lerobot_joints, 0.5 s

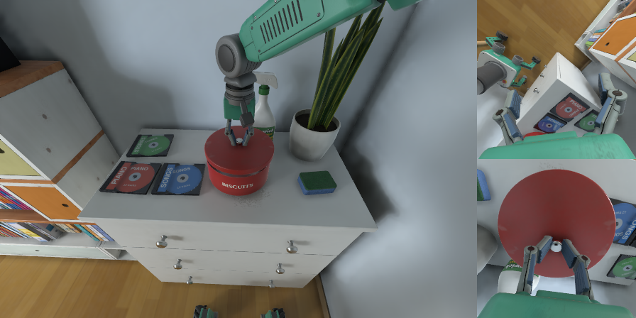R joints 130 -10 38 76 -27 -59 48, 531 12 137, 1 0 -100, 1 100 0, 19. L joints 164 97 36 127 -83 -110 -5, 316 498 164, 0 0 -100, 65 76 0, 116. Torso joints 248. Base. Head 1 44. Camera 126 7 455, 72 1 -69, 2 -100 0
{"right_j1.pos": 129.5, "right_j2.pos": -10.5, "right_j3.pos": 37.7, "right_j4.pos": 76.4, "right_j5.pos": -26.9, "right_j6.pos": -58.6, "right_j7.pos": 47.9, "right_grip.pos": 16, "left_j1.pos": 164.2, "left_j2.pos": 96.6, "left_j3.pos": 35.6, "left_j4.pos": 127.5, "left_j5.pos": -83.2, "left_j6.pos": -109.5, "left_j7.pos": -4.5, "left_grip.pos": 100, "t1.pos": 247.6, "forward.pos": 0.0, "left.pos": 0.0, "turn_left.pos": 0.0, "pan.pos": 1.3, "tilt.pos": 43.7}

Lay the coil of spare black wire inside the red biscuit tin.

{"right_j1.pos": 141.2, "right_j2.pos": -5.5, "right_j3.pos": 40.3, "right_j4.pos": 97.5, "right_j5.pos": -26.6, "right_j6.pos": -51.4, "right_j7.pos": 53.8, "right_grip.pos": 1, "left_j1.pos": 164.2, "left_j2.pos": 96.7, "left_j3.pos": 35.7, "left_j4.pos": 127.5, "left_j5.pos": -83.2, "left_j6.pos": -109.6, "left_j7.pos": -4.5, "left_grip.pos": 100, "t1.pos": 247.4, "forward.pos": 0.0, "left.pos": 0.0, "turn_left.pos": 0.0, "pan.pos": 1.3, "tilt.pos": 43.7}
